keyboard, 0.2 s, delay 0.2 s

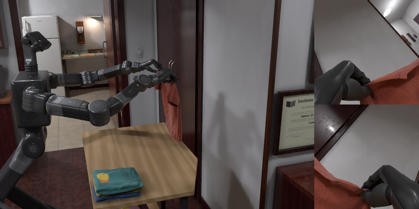R 75 414 1787, 63 57 53, 47 -82 32, 0, tips 15 41 124, 21 52 126, 4 48 126, -12 46 122, -28 48 109. L 11 414 2031, 81 56 -16, -56 83 5, 0, tips 12 -43 124, 21 -51 126, 2 -52 126, -13 -47 122, -28 -49 109. Base. Camera 834, -1 30 96, 100 3 0

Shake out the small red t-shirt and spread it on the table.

R> a9 f19 s2 k1 j1 L> a9 f19 s3 j1
